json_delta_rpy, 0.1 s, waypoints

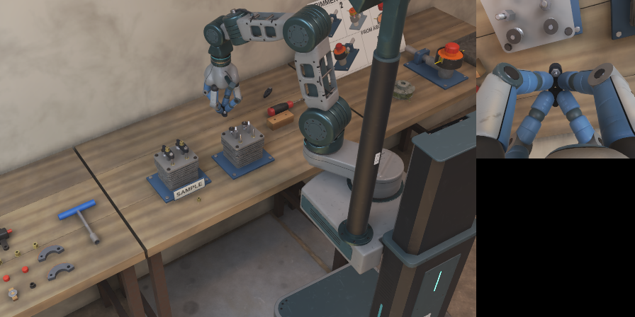R 518 241 985, 1 1 -100, 81 58 1, 14, tips 0 -17 156, 17 0 156, 0 16 156, -16 0 155. Base. Camera -764 876 2018, 66 -35 -66, -49 -87 -2

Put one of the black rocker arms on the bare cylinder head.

{"arm": {"position": {"x": -74.4, "y": -36.5, "z": 19.4}, "rotation": {"roll": -0.2, "pitch": 0.5, "yaw": 11.9}, "grip": 0.00, "thumb": {"thumb_x": 0.0, "thumb_y": 7.5, "thumb_z": -3.8}, "index": {"index_x": -12.5, "index_y": 0.0, "index_z": -6.5}, "middle": {"middle_x": 0.0, "middle_y": -11.5, "middle_z": -6.4}, "ring": {"ring_x": 11.5, "ring_y": 0.0, "ring_z": -6.3}}, "base": {"forward": 0.3, "left": 0.0, "turn_left": 0.0}}
